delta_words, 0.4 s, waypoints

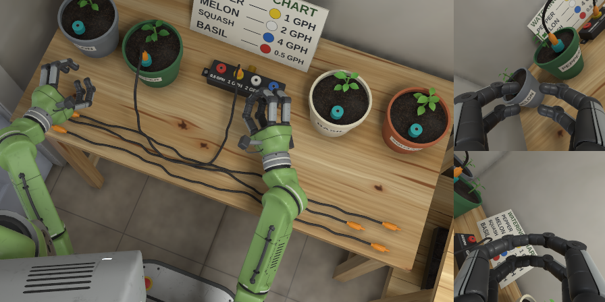R 79 1182 502, -17 -5 98, 54 -84 5, 0, tips 18 -5 129, 18 4 129, -18 5 130, -18 -5 130. L -345 1250 575, 40 34 85, 49 70 -51, 25, tips 18 21 131, 18 -21 131, -18 -20 131, -18 21 130. Base. Camera 2226, 0 96 29, 100 0 0

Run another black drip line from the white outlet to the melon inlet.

R left 4 up 12 near 25 tipaway 1 tipright 4t501502497i500495496m500494495r500506495 L left 8 down 1 near 2 tipnear 1 tipleft 5 close 1t500499500i500500500m500500500r500500500 B500500500
